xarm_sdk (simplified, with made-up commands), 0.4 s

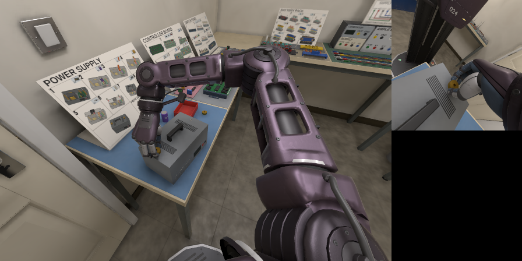R 409 -79 128, 0 0 -100, -75 66 1, 16, tips 14 24 105, 21 53 105, 4 53 105, -9 36 47, -18 35 42. Base. Head -31 46. Camera 121 -44 482, 60 -36 -72, -51 -86 0
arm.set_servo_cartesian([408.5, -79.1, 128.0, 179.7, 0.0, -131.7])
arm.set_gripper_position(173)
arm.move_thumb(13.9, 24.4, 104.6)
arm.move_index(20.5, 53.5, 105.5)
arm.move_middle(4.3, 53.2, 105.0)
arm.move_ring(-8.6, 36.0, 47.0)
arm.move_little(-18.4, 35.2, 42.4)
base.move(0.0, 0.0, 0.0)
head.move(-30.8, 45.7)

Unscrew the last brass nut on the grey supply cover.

arm.set_servo_cartesian([408.6, -79.2, 128.4, 180.2, -0.1, -172.4])
arm.set_gripper_position(267)
arm.move_thumb(13.9, 19.9, 104.7)
arm.move_index(20.6, 58.0, 105.6)
arm.move_middle(4.3, 57.5, 105.0)
arm.move_ring(-8.8, 36.2, 46.9)
arm.move_little(-18.1, 35.2, 42.3)
